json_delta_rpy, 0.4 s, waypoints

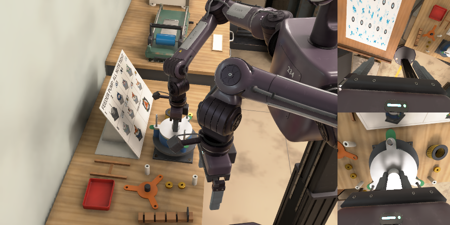R 372 -325 131, 0 0 -100, -25 -97 0, 33. L 415 297 541, 0 0 -100, 0 -100 0, 110. Base. Camera 611 836 1245, -13 -74 -66, -99 14 4

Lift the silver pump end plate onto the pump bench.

{"right": {"position": {"x": 0.0, "y": 0.0, "z": 20.0}, "rotation": {"roll": 0.4, "pitch": 0.2, "yaw": -0.4}, "grip": 0.22}, "left": {"position": {"x": 0.3, "y": 0.0, "z": 0.0}}, "base": {"forward": 0.1, "left": 0.4, "turn_left": 0.0}}
